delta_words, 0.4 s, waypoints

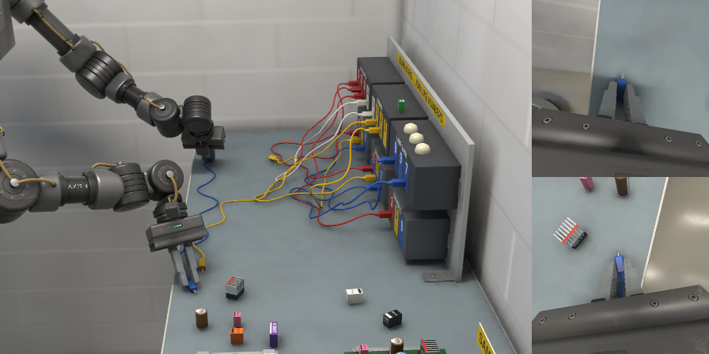R -169 792 1281, 27 80 -53, -89 0 -45, 13. L -176 793 1931, 5 80 60, 100 0 -9, 13. Base. Camera 813, -1 41 91, 100 2 0

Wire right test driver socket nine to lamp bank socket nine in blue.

R up 25 away 9 ccw 1 close 13 L right 1 up 25 near 3 cw 1 close 13 B500500500
